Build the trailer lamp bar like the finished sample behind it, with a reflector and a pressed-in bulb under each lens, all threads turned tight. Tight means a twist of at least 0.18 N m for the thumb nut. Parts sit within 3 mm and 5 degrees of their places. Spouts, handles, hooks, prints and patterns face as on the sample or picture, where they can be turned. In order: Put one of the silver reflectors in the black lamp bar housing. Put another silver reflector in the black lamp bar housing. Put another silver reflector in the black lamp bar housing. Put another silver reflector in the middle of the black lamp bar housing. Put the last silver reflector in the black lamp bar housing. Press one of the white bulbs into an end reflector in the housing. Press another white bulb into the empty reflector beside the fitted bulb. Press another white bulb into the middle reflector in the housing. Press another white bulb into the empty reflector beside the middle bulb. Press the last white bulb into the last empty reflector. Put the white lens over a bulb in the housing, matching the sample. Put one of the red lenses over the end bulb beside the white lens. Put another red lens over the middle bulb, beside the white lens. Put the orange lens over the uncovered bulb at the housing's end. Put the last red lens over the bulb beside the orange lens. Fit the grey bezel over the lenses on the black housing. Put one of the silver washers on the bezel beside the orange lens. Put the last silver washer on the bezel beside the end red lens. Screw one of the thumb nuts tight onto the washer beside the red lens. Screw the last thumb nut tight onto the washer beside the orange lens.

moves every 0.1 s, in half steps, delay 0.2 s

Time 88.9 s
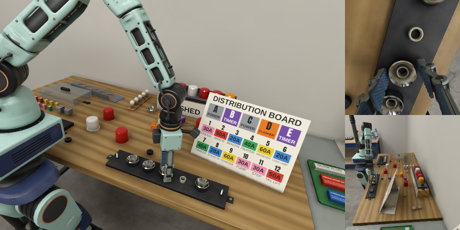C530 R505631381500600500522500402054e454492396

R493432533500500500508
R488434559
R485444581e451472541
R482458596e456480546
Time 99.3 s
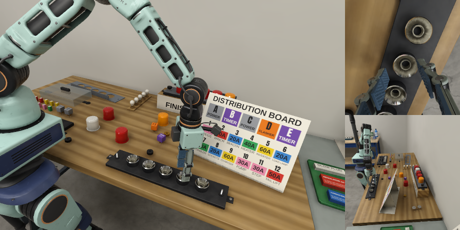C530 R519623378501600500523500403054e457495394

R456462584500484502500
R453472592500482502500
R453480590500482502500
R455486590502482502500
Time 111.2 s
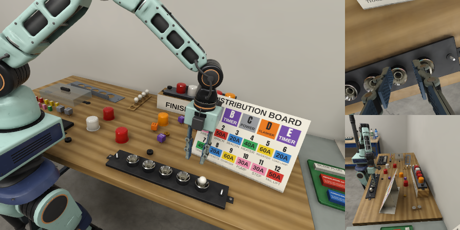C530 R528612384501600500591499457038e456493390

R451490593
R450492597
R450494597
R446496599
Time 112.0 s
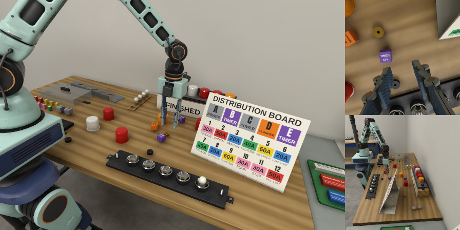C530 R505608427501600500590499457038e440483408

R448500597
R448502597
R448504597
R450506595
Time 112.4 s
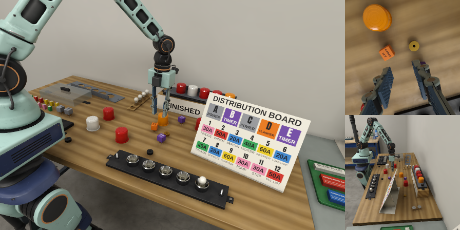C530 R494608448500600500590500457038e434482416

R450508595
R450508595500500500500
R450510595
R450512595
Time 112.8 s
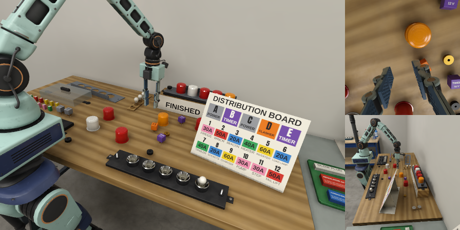C530 R483609470500600500591500457038e429485426

R450514595
R450516595
R451518593
R453520590
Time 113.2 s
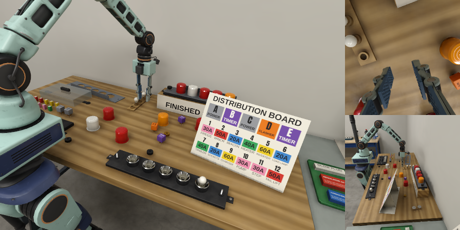C530 R471612492500600499590500457038e424490437

R456520582
R465516565
R479512543
R491506521
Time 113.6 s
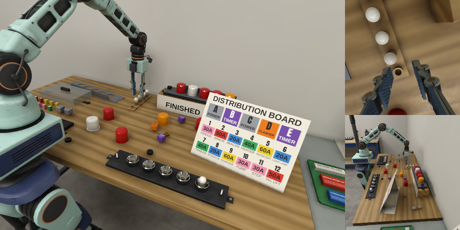C530 R461616511500600499591500457038e420499447

R497502506
hold
hold
R500508500
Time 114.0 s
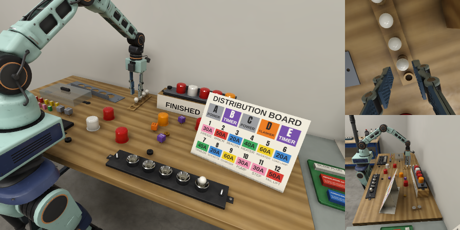C530 R459618515500600500590500457038e419503451

R500518500
R500530500
R500538500
R500532500
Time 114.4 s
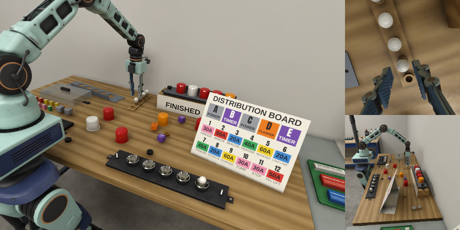C530 R459620515500600500591500457038e419503451

R500522500
R500512500
hold
hold
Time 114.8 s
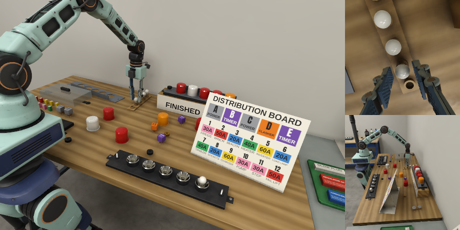C530 R459626515500600500591500457038e421507453

R500498500500500500474
hold
hold
hold
hold
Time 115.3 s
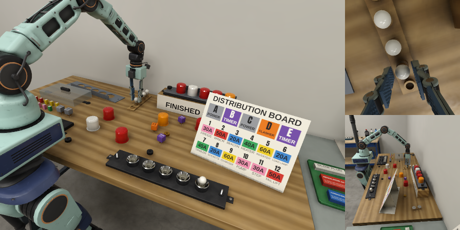C530 R459627515500600500591500457030e421507453

hold
hold
hold
R500484500
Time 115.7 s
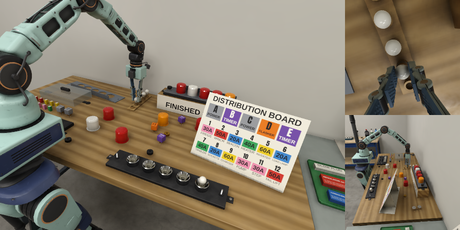C530 R459627515500600500590500457023e421507453

R502466498
R506448489
R512440474
R523442447
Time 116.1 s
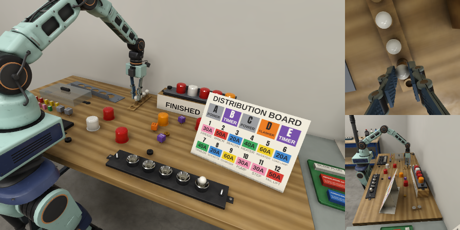C530 R459623515500600500591500457023e420505452

R535452423
R543464408
R544472404
R544480404
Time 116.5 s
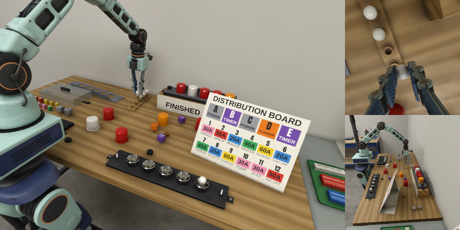C530 R464611504500600501591500457023e420494443

R544486402
R546490402
R546492400
R545494400
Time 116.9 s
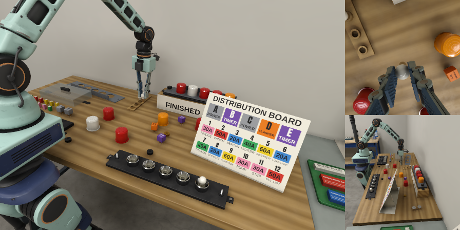C530 R474606482500600501591500457023e423485431

R544496402e512486463
R546498400
R546498400
R546500402
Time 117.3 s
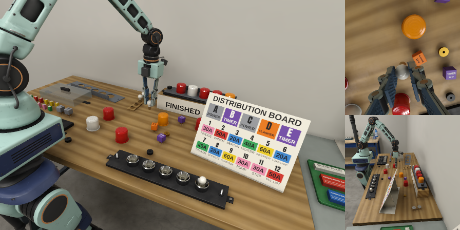C530 R484605460500600500591500458023e427480421

R546502400
R546504400500500500500
R546508402
R546512402
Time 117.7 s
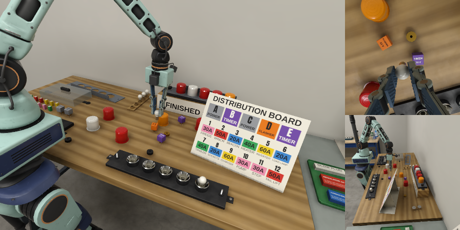C530 R493605440500600500591500458023e431479412

R546514404
R544516404
R544518404
R546522404
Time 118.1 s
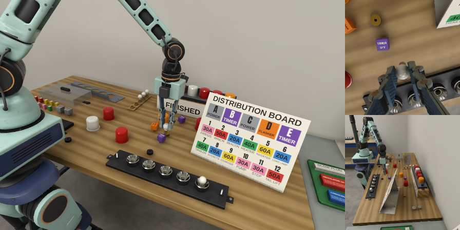C530 R504607418500600500591500458023e438481404

R546526404
R543530408
R538528415
R529522436
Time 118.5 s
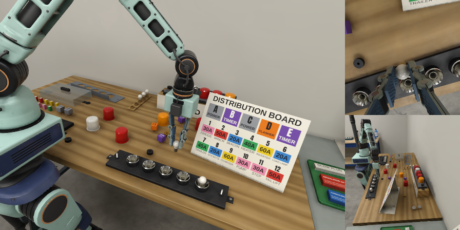C530 R515612394500600500591500458023e447486395

R521516459
R511510480
hold
hold
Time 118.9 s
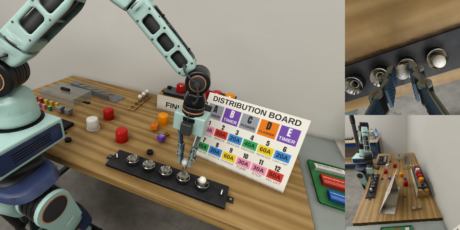C530 R521617379500600500591500458023e454491388

hold
R495500493
R492504485
R492514485
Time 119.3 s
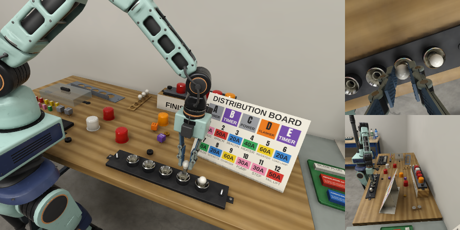C530 R522618378500600500591500458023e455491388

R495524491
R498526498
R498522500
R500520500
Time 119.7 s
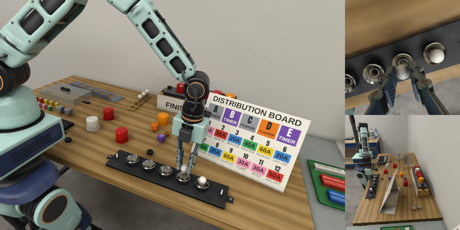C530 R520620375500600500591500458023e455492387

R500518500
R500520500
R500520500
R500522500
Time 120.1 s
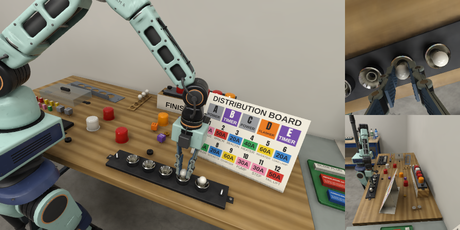C530 R520625375500600500591500458023e457494387

R500528502
R500530502
hold
hold
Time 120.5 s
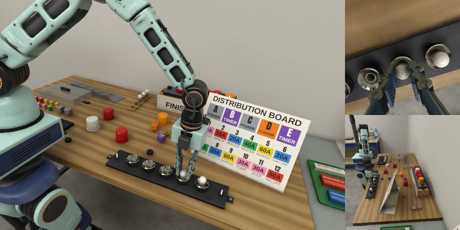C530 R520626375500600500591499458023e458495386

R498512502
R500500502
R500496502
hold
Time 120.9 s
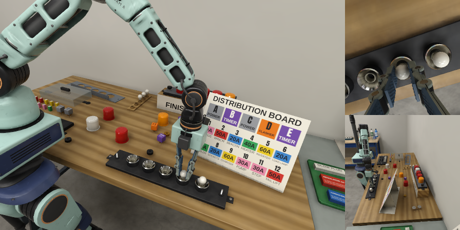C530 R521626375501600500591499458023e458495387

hold
R500500500500500500500
hold
hold
hold
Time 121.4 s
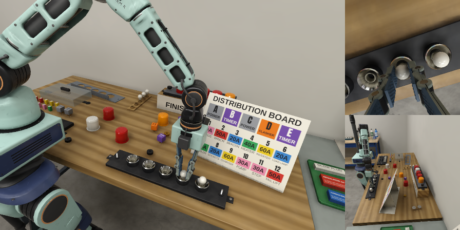C530 R520626375501600499591499458023e458495387

R500500500500500500510
hold
hold
hold
hold
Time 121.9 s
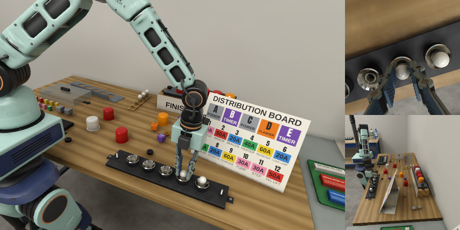C530 R520626375501600499591499458030e458495387

hold
R498484502
R497470504502500502500
R493462517
R489462533500500500505
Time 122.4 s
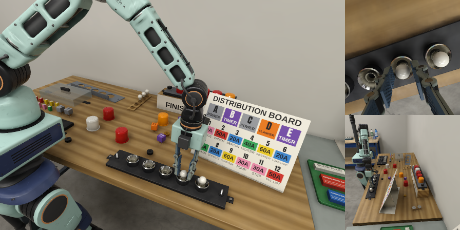C530 R520625375501600499591499458033e457494387

R476466559
R467472580
R462480595
R462486599
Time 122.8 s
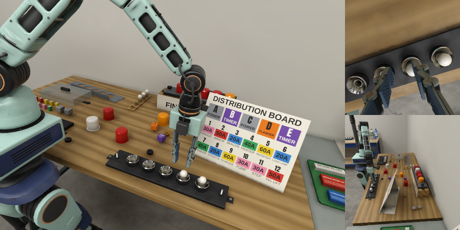C530 R517616383500600500591500458038e451488390

R462490597
R462492599
R462494599
R462494599
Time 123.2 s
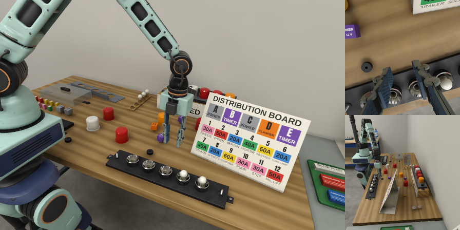C530 R509613404500600500591499458038e444483400

R464496596
R462498597
R462500599
R462500599
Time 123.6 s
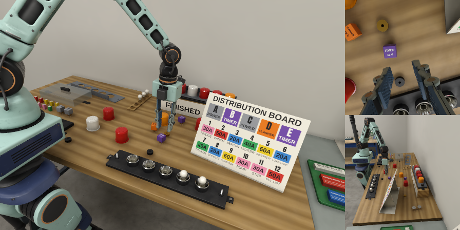C530 R501611426500600500591500457038e438482409

R462500599500500500500
R461500601
R462500599
R462502599
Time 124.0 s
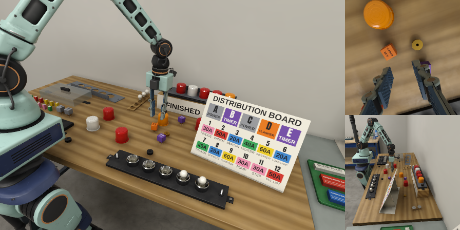C530 R493611446500600500590500457038e433483418

R462504597
R464504599
R464506598
R462508597
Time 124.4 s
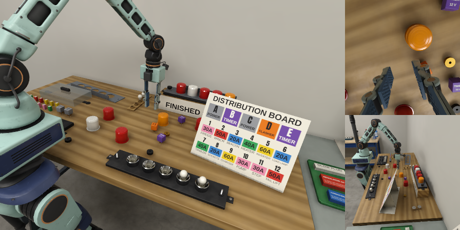C530 R483612471500600500590500457038e429487429

R462508599
R464510598
R464512598
R462512597
